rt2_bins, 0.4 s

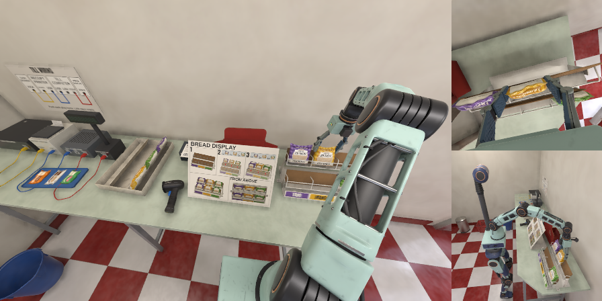R 611 -298 198, 7 0 -100, -2 -100 0, 88. Base. Camera 1 144 726, 71 8 -70, 12 -99 0

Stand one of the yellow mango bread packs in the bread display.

0 126 128 124 128 128 128 54 128 128 128
